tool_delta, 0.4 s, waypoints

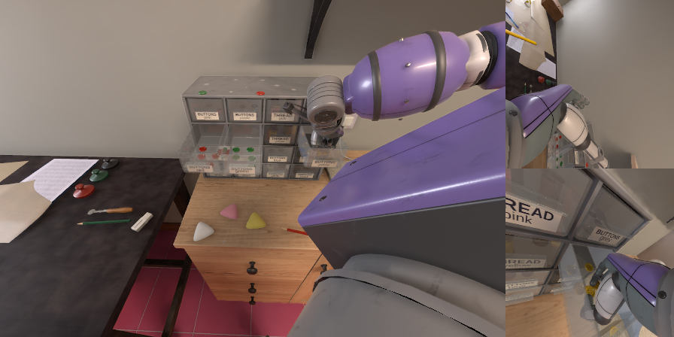R 202 321 419, -1 100 -1, 69 1 72, 10, tips 17 29 107, 18 63 108, 6 45 65, -10 42 58. L -244 -99 57, 46 -10 88, 82 -34 -46, 96, tips 15 12 123, 21 -106 124, 4 -106 125, -13 -107 122. Camera 499, 0 67 74, 100 0 0

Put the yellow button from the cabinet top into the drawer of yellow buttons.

R500500500500500500497t500501499i500499500m500500500r500500500 L500500500
